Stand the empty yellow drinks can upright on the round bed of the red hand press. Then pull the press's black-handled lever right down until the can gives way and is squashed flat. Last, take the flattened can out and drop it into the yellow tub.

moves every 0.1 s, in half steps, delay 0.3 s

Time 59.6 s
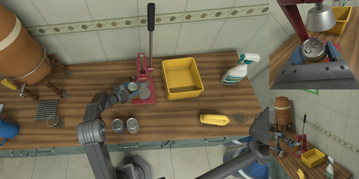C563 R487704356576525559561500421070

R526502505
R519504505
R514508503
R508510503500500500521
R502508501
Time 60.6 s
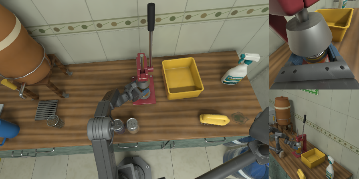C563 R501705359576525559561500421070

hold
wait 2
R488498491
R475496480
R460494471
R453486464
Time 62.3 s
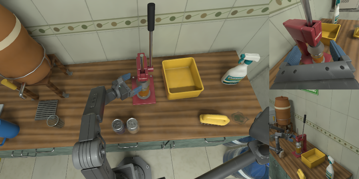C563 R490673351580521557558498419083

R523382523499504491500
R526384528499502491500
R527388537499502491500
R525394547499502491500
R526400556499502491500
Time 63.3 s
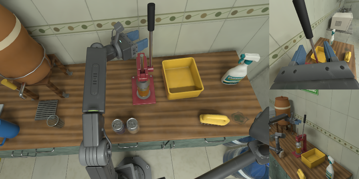C563 R502614368584510552553488416055

R535502526
R528502517501500498470
R514502509
hold
R500500500
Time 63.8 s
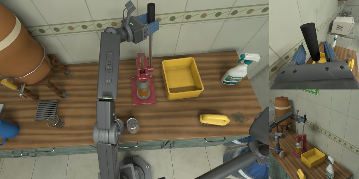C563 R513608379584508553554487417055

hold
hold
hold
hold
hold
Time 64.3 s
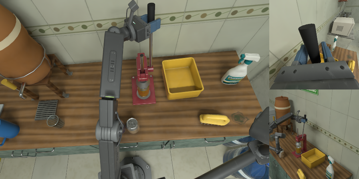C563 R515608381584508553554487417039

hold
R501498492504500501496
R501496479508502501500
R502494460518502502500
R502494441525504503500
R504496425531506503500
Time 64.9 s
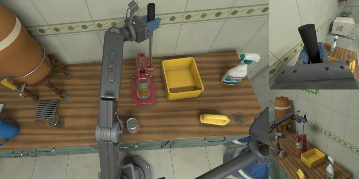C563 R515608380584507553553488416028

R503500414535508504500
R505506410537510505500
R505512410536510507500
R503516420533508508500
R504520429529508508500
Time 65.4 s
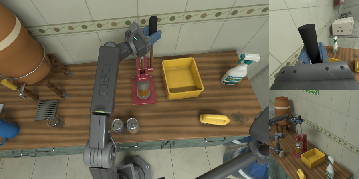C563 R515607363585493551552510415028

R505524434529508508500
R504528431531508509500
R506536425533506508500
R506544424535506510500
R506550424536506511500
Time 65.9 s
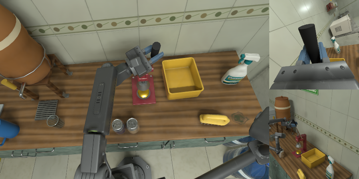C563 R516611343588481543548536420028

R505556427536506511500
R506560432536506511500
R506564436536506511500
R507570441538506514500
R506574447538506514500
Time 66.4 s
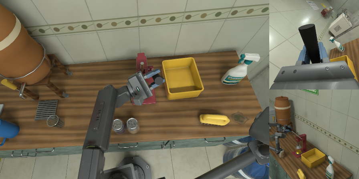C563 R517623324590472533543562435028

R507576451538504514500
R505580457538504514500
R505584463538502514500
R505586468538502514500
R505588474538500514500
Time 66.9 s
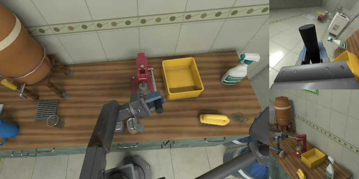C563 R518641309593468519537583459028

R505586481536500513500
R504576489531498513500
R505564493526498511500
R505548498520498509500
R504536499514498509500
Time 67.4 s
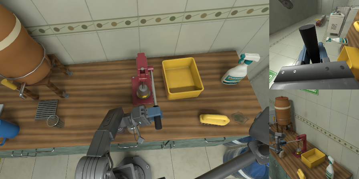C563 R518662302595469507531594488028

R504526501510498508500
R506522502508498507500
R506514502
hold
hold
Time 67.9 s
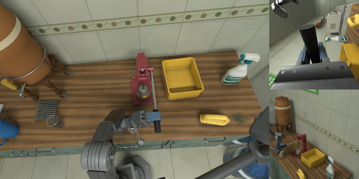C563 R518672301596471503529596502028

R505494504496498505500
R505480504490498505500
R504458506480498501500
R505440510472498501500
R503424516467498499500
R503418522463496495500
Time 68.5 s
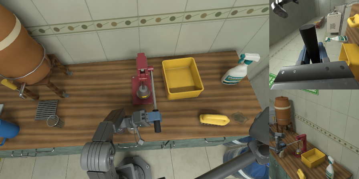C563 R518670301596471504529596499028

R502416529462496493500
R502416535461494490500
R501416543461494490500
R501420549460494492500
R502424554461494490500
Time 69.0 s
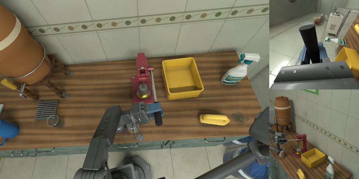C563 R518651304595472512531591472028

R500428559461494490500
R500432566461494490500
R498438570460492492500
R499442574463492491500
R497448578460492492500
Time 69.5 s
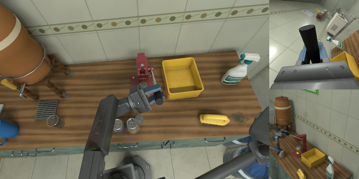C563 R517630316593473525537574443028

R498454582460492492500
R497458584463490491500
R496466588463490491500
R497470590462490493500
R496478594462490493500
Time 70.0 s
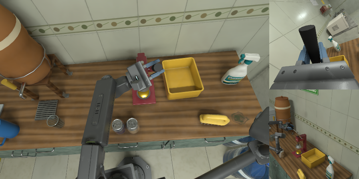C563 R517615334591481537541548423028

R496484594462490493500
R495490596462490493500
R496496594462488493500
R495502585466488494500
R495506573472490496500
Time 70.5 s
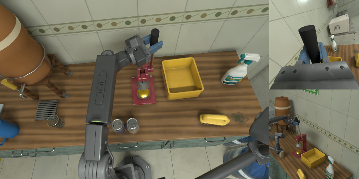C563 R516607356588493546547518414028

R496508558478492496500
R497508544484494496500
R497508531488494498500
R498508523492494497524
R499506515
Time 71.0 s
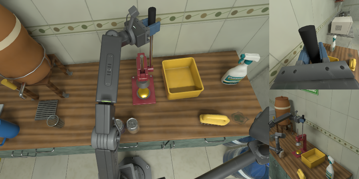C563 R515607376586505551551493414028

hold
R499498502501496498500
hold
R499498502
hold
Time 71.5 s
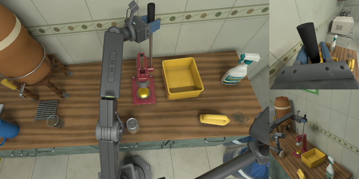C563 R515609380585508552553487416042

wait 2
R486498493500500500540
R471498481500500500540
R456500469500500500540
R448512460497500503540
R450540450495498509536
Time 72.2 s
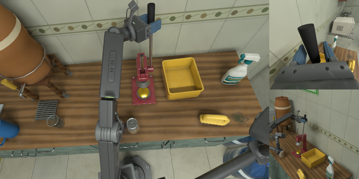C563 R514608380584508553554487417052

R459570443493498512500
R467596443492496516500
R475612446489496517500
R477622451489496519500
R477624458489496519500
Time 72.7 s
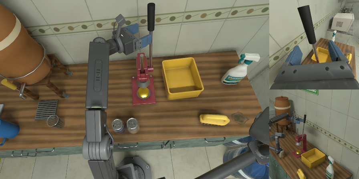C563 R502616369583513554555488418085

R474624465489494517500
R475626470491494518500
R475628474491494520500
R475626476491494520500
R476626479489494519500
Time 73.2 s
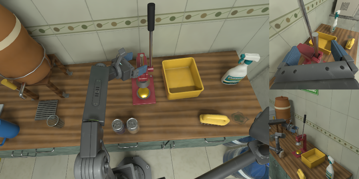C563 R495646356577531556561490421094

R480628480489496517500
R483630481489496517500
R485628482489494519500
R487628483491494520500
R493626485491496520500
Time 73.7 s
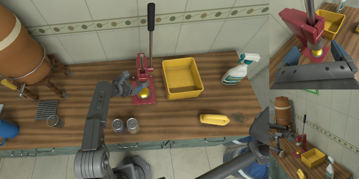C563 R489680350568548556566494425094

R501614492489496517500
R509592499490498516500
R516558510
R519528518499500504500
R514510514499498502500
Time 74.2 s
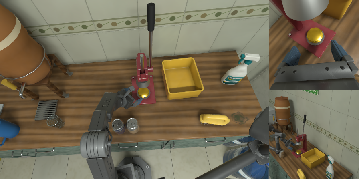C563 R487713346556563554570499428094

hold
hold
hold
R506500506
R515502516
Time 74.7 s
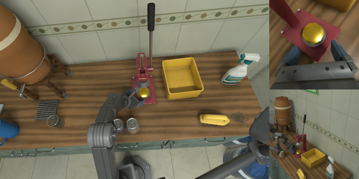C563 R490722349553567552570500429094

R530508530
R539512540
R541510540
R535508534500500500493
R525506524
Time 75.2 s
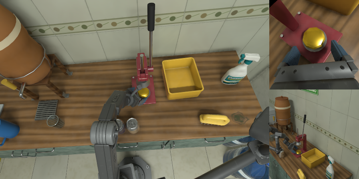C563 R494722353553567552570500429094

R517504517
R507502509
R503500503500500500493
hold
R500500500500500500493
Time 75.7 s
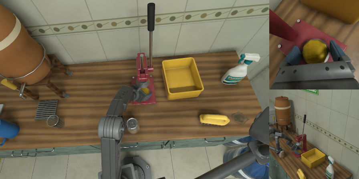C563 R501724360553567552570500429087

hold
R500500500500500500493
hold
R500500500500500500493
hold
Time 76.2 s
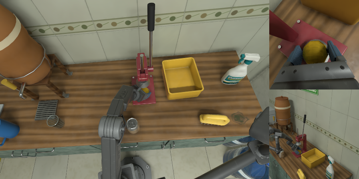C563 R502724361553567552570500429074

hold
R491494490
R482488481
R467486469
R462486459
R479486452500504500500
R509486450500508500500
R550480450503514499500
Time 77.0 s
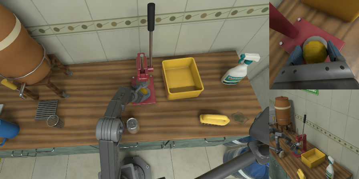C563 R498722357552567552570500429074

R582472451503518499500
R596460458503516499500
R601446468503514497500
R597432486506510496500
R590422503506504496500
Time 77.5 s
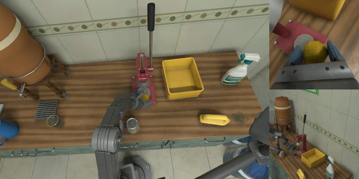C563 R504717344557566548564501423074

R585426529504498495500
R583438551505496493500
R582458572503494492500
R578478585502490494500
R575500593502488494500
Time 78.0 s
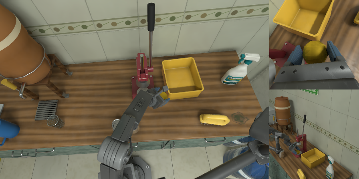C563 R529700342562563547559503419074

R568516595502488494500
R553536583501490496500
R538546565501492496500
R521546537
R505538515
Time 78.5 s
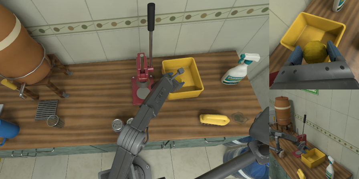C563 R549696364561559553565501424074

R499522504
R497510501
hold
hold
hold
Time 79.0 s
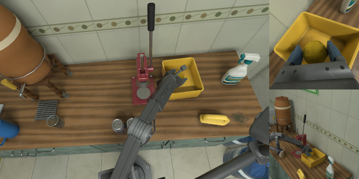C563 R555705373560557556568500426074

R500500500500500500520
hold
R500498500
hold
hold
hold
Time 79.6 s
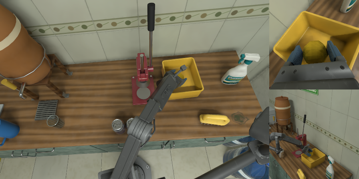C563 R555705373560557556568500426078

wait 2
R498494499
R497488497
R495478492
R494468487
R490458481
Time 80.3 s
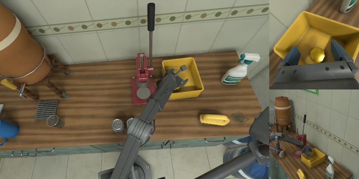C563 R554705373560557556568500426094

R484458473
R479462465
R476470460
R477478464
R482484472
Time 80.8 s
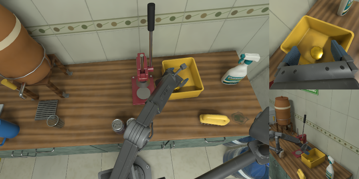C563 R552696369560557556568500426094

R491490484
R496496494
hold
hold
hold
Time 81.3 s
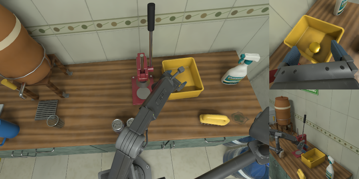C563 R547690361560557556568500426094

hold
hold
hold
hold
hold
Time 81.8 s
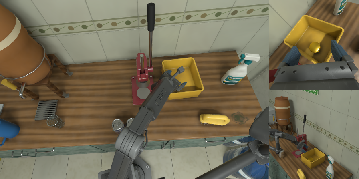C563 R547690360560557556568500426094

hold
hold
hold
hold
hold
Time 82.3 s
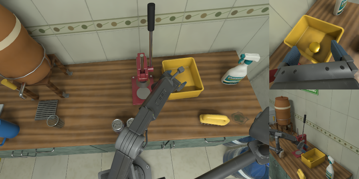C563 R547690360560557556568500426094

done
